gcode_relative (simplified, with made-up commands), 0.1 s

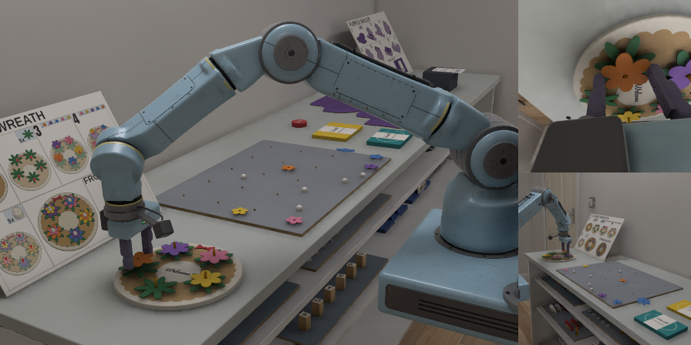R 573 396 43, 0 1 -100, 11 -99 -1, 49. Base. Camera -142 1138 563, 48 -81 -34, -86 -51 -3

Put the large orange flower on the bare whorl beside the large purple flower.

G91 G1 X-0.1 Y0.1 Z-3.6 A0.0 B0.0 C0.0 S40.0
